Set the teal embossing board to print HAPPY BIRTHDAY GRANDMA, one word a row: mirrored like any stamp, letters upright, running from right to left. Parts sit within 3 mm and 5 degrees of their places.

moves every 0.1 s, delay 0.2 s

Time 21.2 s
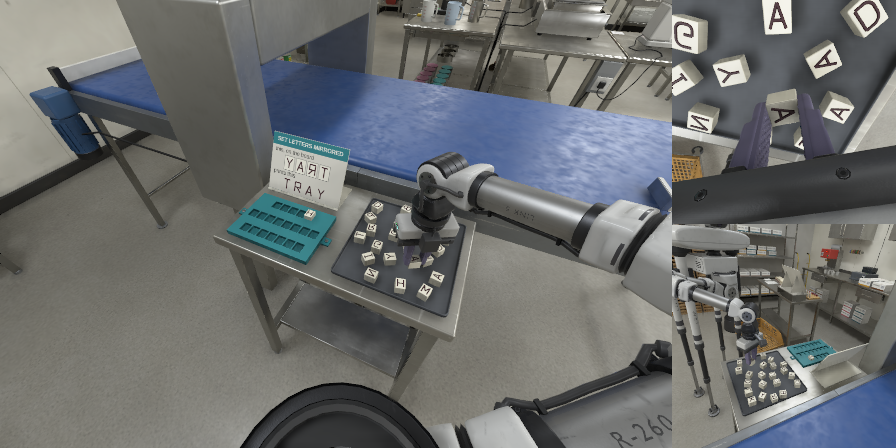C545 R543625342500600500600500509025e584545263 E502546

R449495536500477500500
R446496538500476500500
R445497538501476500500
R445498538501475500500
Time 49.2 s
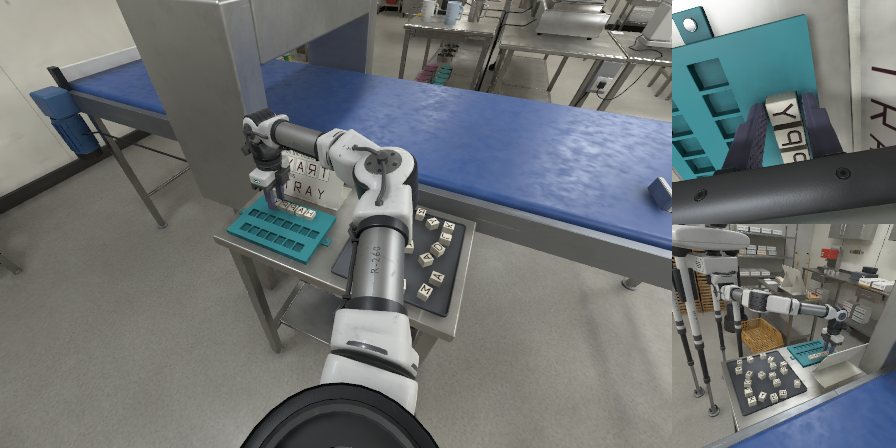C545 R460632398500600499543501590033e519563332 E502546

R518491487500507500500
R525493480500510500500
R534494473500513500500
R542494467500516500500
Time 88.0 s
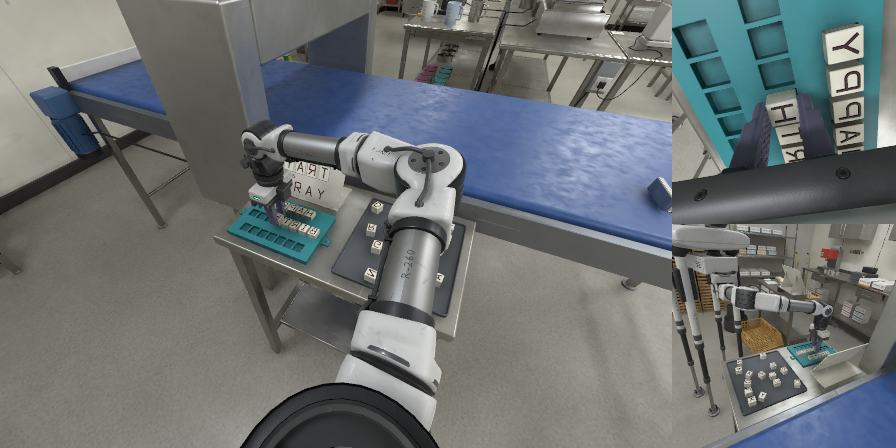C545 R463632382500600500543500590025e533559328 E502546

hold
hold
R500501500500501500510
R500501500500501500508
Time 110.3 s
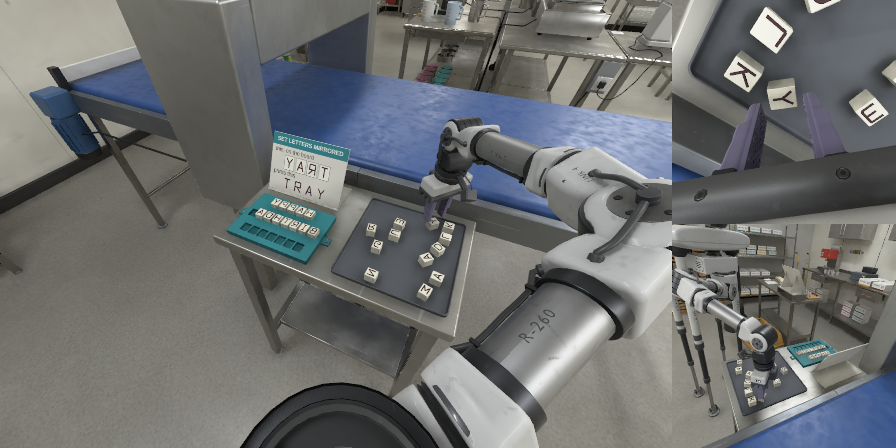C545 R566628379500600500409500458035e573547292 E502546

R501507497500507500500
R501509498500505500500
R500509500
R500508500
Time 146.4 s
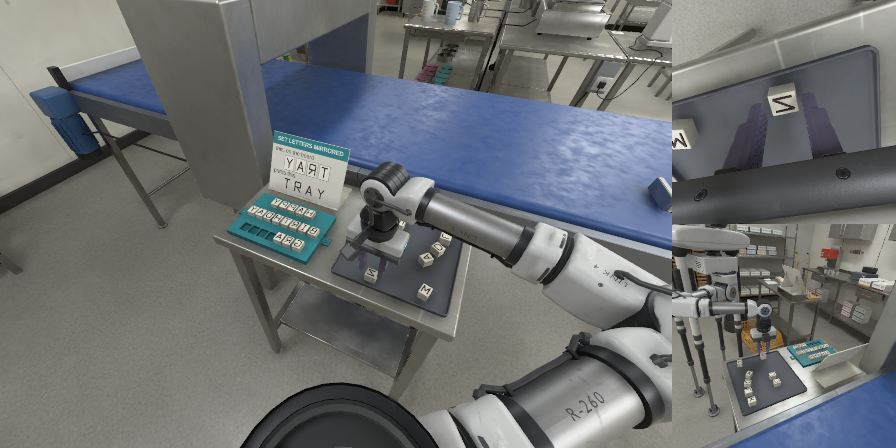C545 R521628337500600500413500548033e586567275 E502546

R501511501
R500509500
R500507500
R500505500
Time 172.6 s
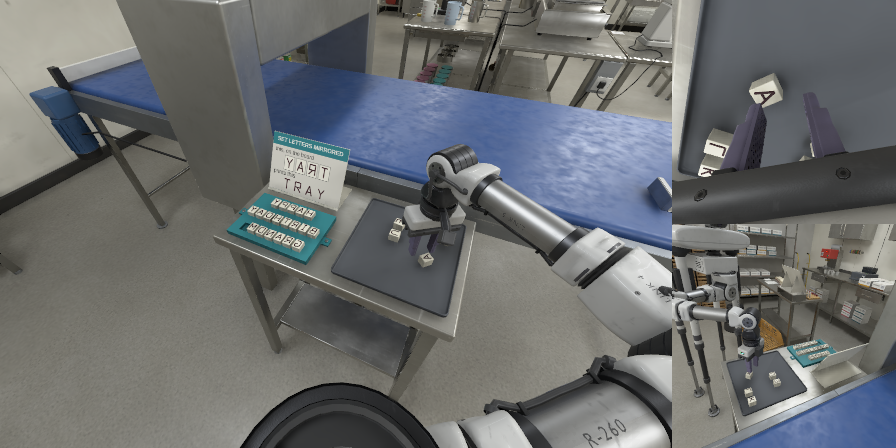C545 R552627349499600500402499479035e588568267 E502546

R500501500500500500500
hold
hold
R500505499
R500510499
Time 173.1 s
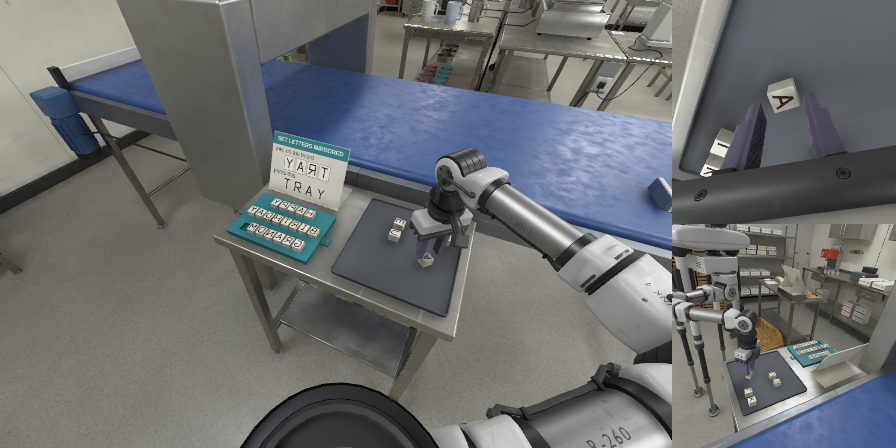C545 R555628349500600500404500473035e589569266 E502546

R500512499
R500510500
R500507500
R500504500
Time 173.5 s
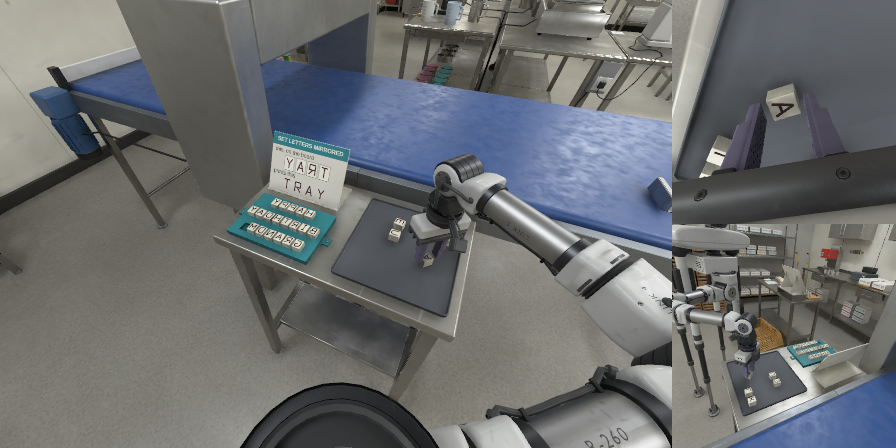C545 R555631348500600500404500473035e589570265 E502546

R500502500
hold
hold
R500500500500499500465
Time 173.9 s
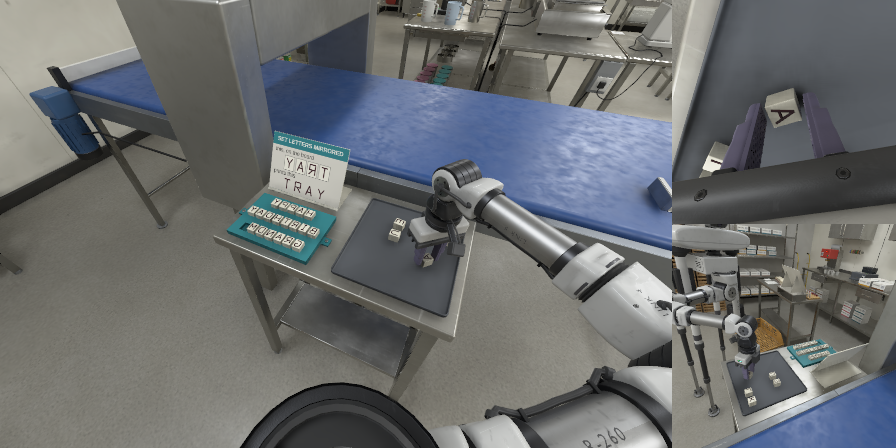C545 R555633348500600500404500473035e589571265 E502546

hold
R500500500500500500500
hold
hold
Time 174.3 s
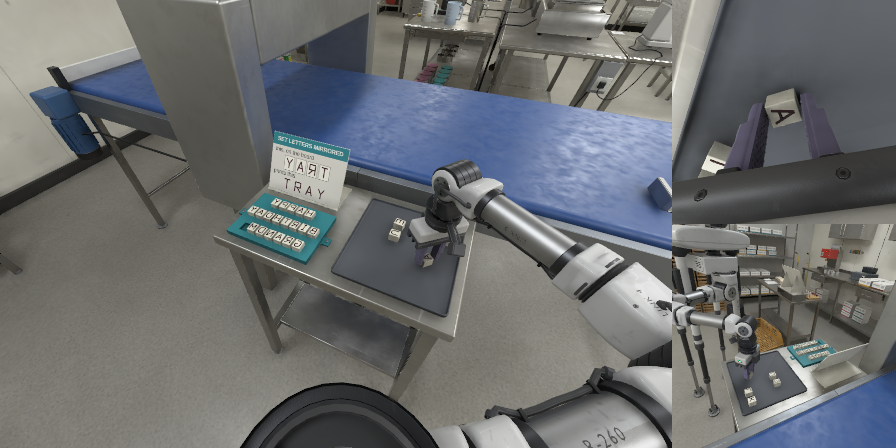C545 R555633348500600500404500472025e589571265 E502546

hold
R500499500
R500494500
R500489500
R500485500
R499484500500501500500
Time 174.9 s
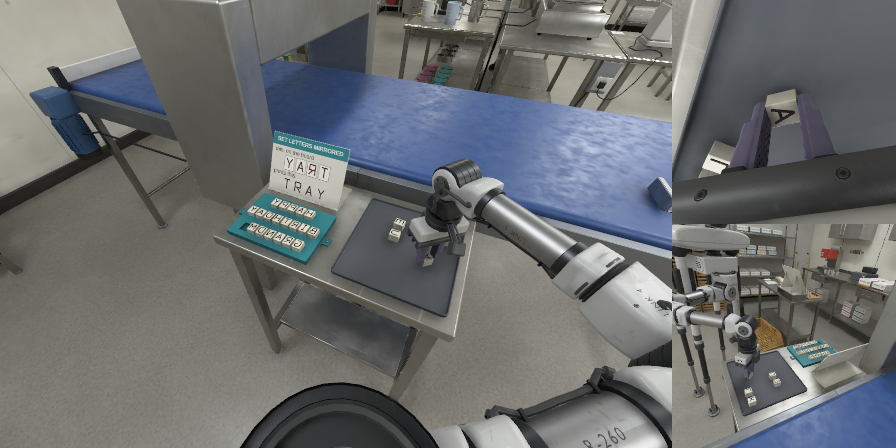C545 R555632348500600500404500472025e589571265 E502546

R492487502500505500500
R482492504500510500500
R470494508500517500500
R458495511500524501500
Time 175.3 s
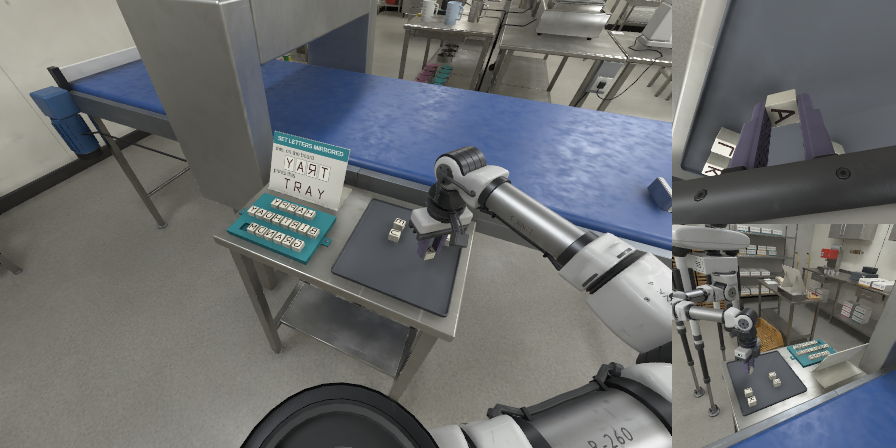C545 R554627349500600500403500474025e588568266 E502546

R446495513500531501500
R438496515500535501500
R435496516500538501500
R434497516500539501500
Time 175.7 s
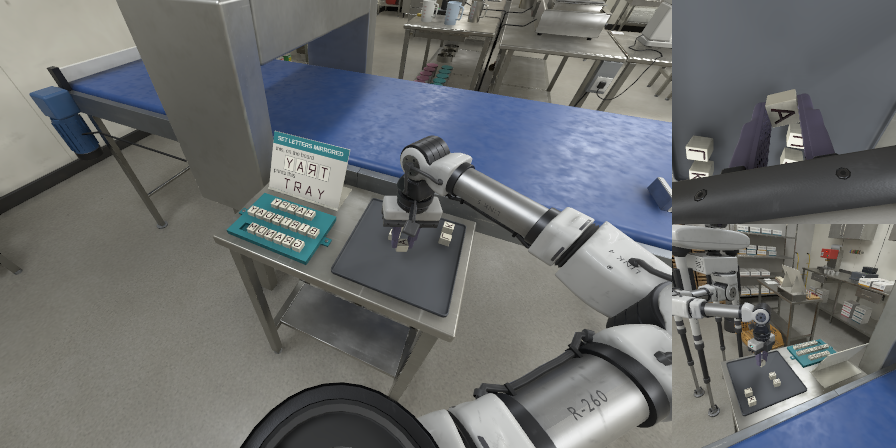C545 R536624353500600500400500510025e584565277 E502546

R434498515500539501500e468495547
R435498515500538501500e464497546
R435498516500539501500
R434498516500539501500
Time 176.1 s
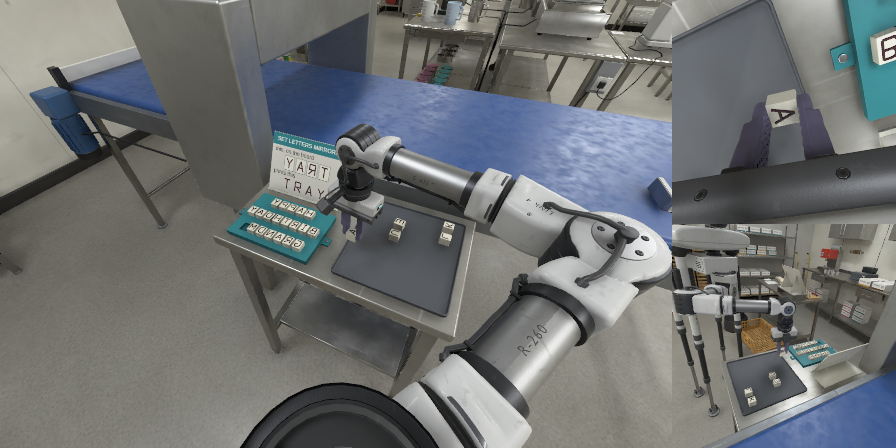C545 R508622360500600500421500562025e572561298 E502546

R434499516501539501500
R435499516501538501500
R435500516500538501500
R436501515500538501500
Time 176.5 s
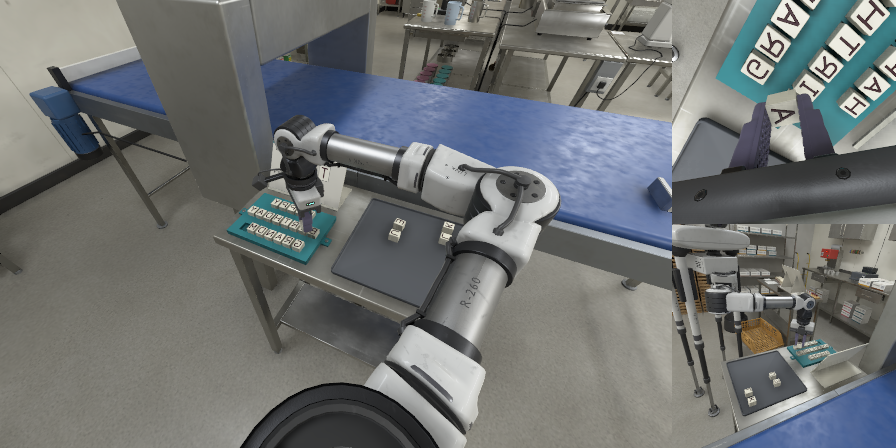C545 R480622368500600500468500595025e553559316 E502546

R443502514500534500500
R453502512501528500500
R466503509501521501500
R478505506500514501500
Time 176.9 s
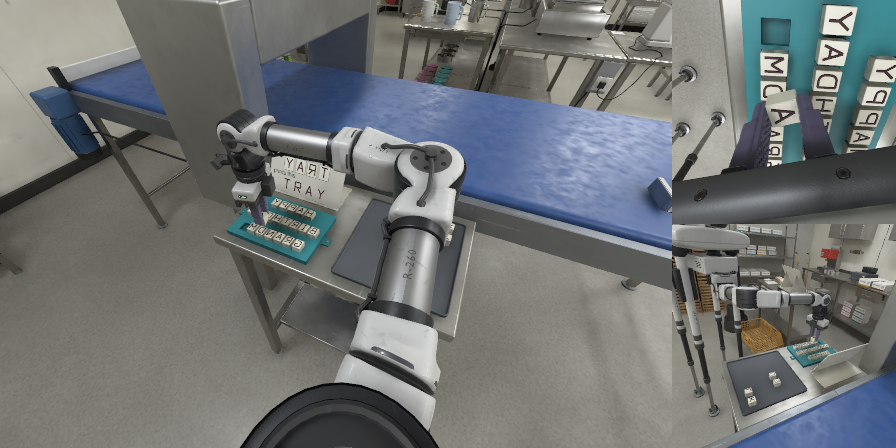C545 R456622374500600500516500599025e530558329 E502546

R489509503500507500500
R496511501
R500508500
hold
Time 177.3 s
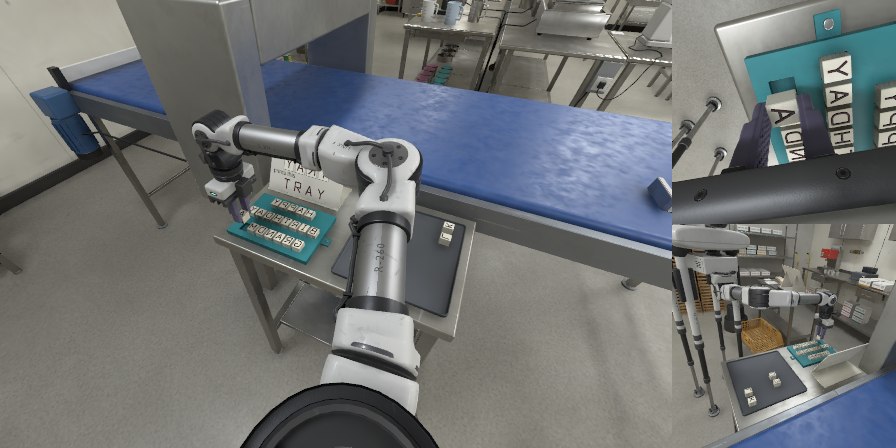C545 R442625377500600500543500590025e519559332 E502546

hold
hold
R500504500500501501500
R500509500500502501500
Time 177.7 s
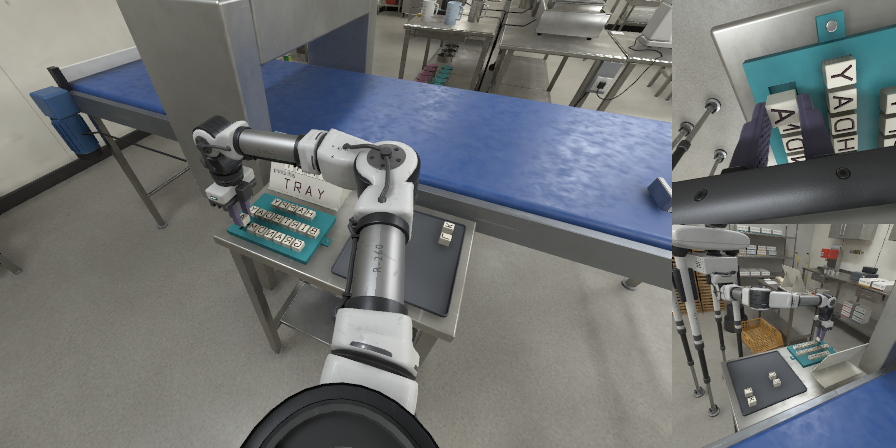C545 R442627377500600500543500590025e519560332 E502546

R501511501
R500509500
R500508500
R500507500
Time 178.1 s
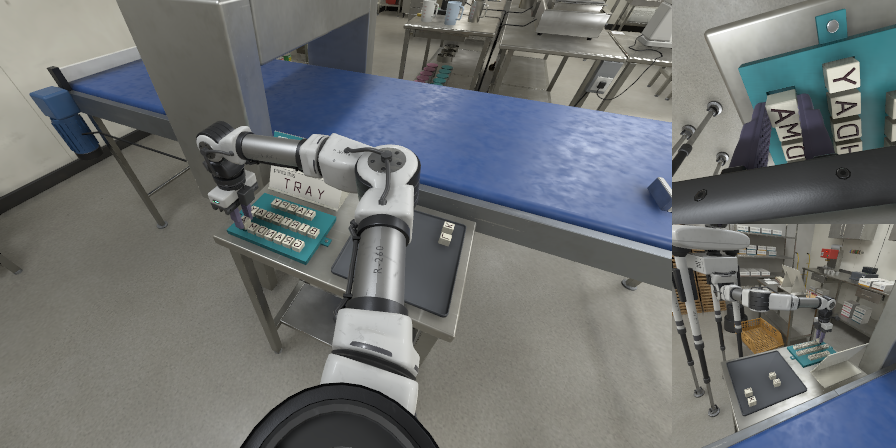C545 R442630377500600500545500589025e520562332 E502546

R500505500
R500503500
R500502500
hold
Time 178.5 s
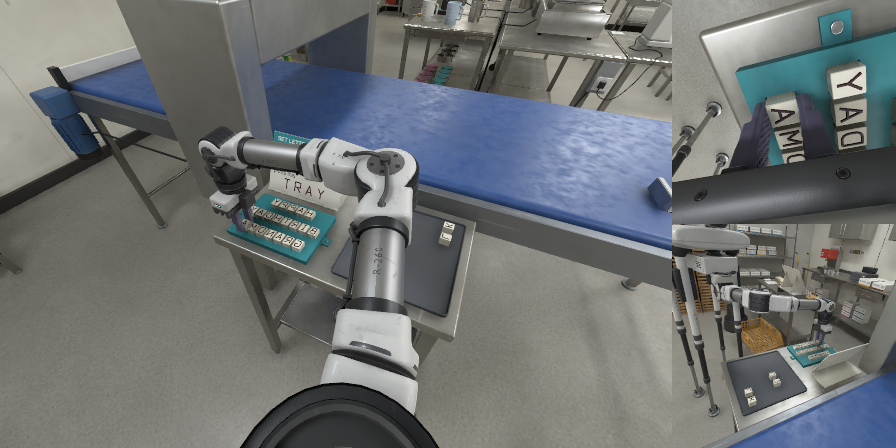C545 R442633377500600500545500589025e520563332 E502546

hold
R500500500500500500515
hold
hold
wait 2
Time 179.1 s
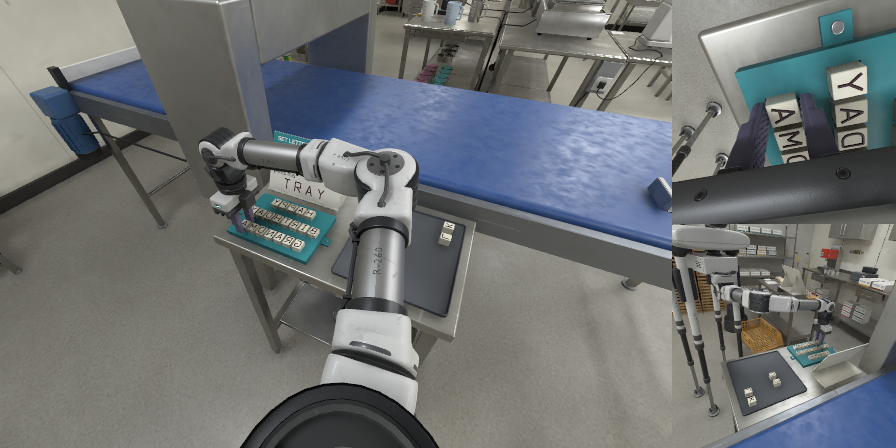C545 R442633377500600500545500589036e520563332 E502546

hold
R500496500
R500489500
R500480499
R501472496
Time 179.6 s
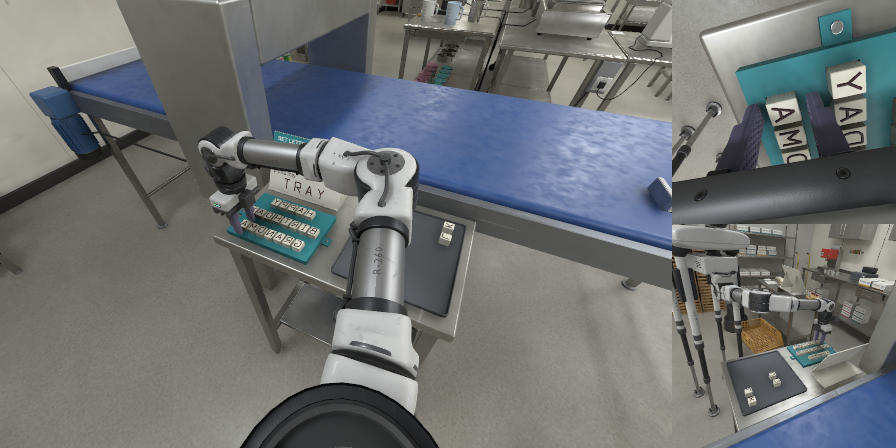C545 R442632377500600500545500589040e520563332 E502546

R502466492
R504462487
R505461483
R506463479
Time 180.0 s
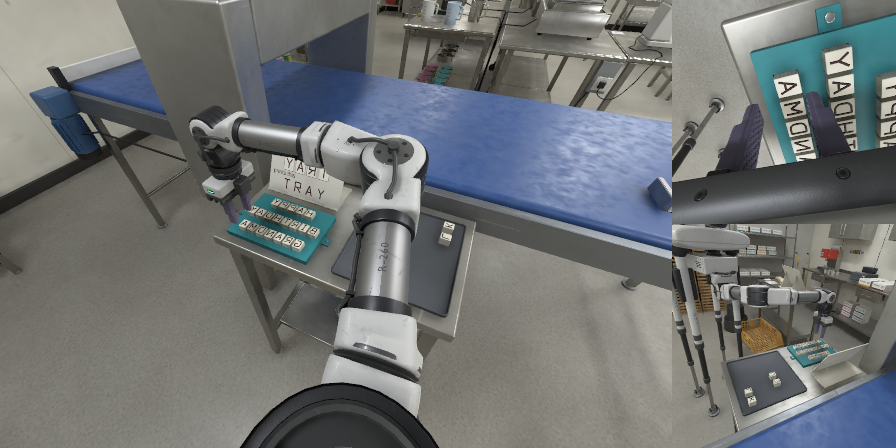C545 R443619375500600500545500589040e521557331 E502546

R506470480499500500500
R505479485
R503489491
R501496496
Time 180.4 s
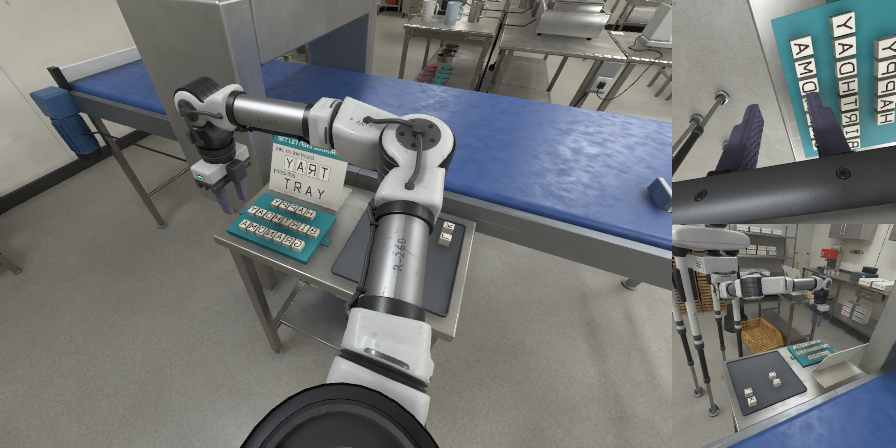C545 R445605367499600500545500589040e526548328 E502546

R500499499
hold
hold
hold
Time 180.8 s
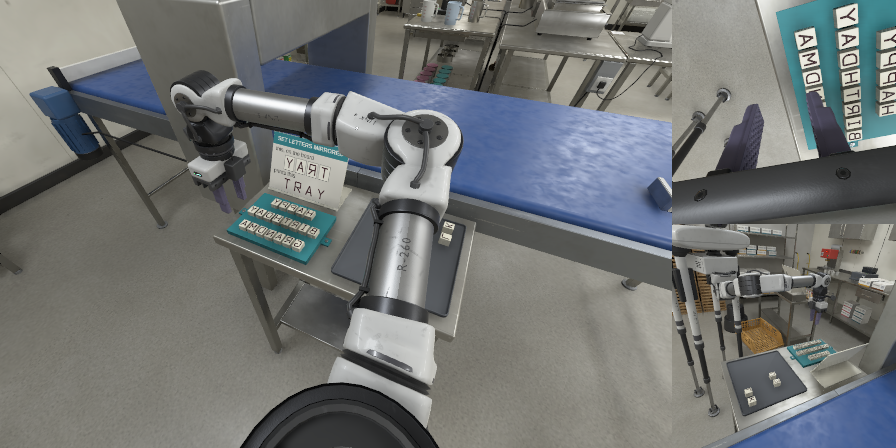C545 R446603365499600500545500589040e527547327 E502546

hold
hold
hold
hold
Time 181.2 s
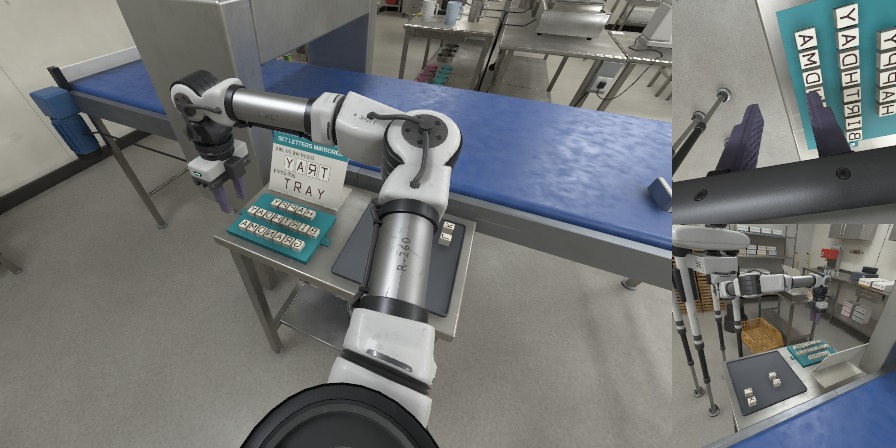C545 R446603365499600500545501589040e527547327 E502546

hold
hold
hold
hold
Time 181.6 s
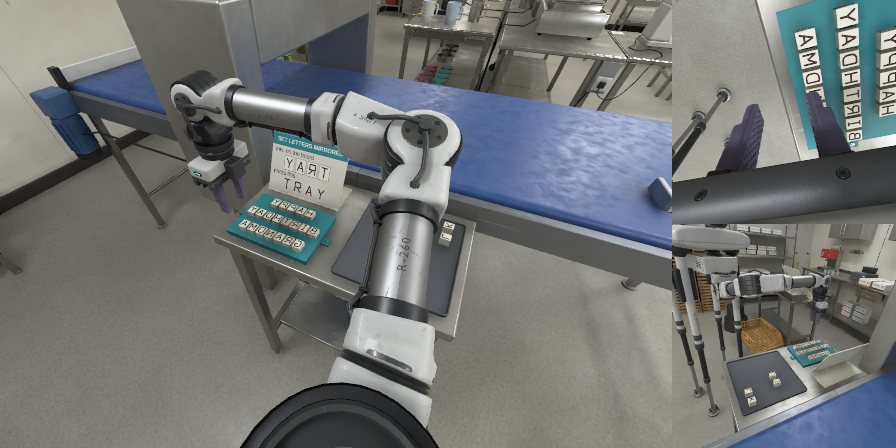C545 R446603365499600500545501589040e527547327 E502546

done
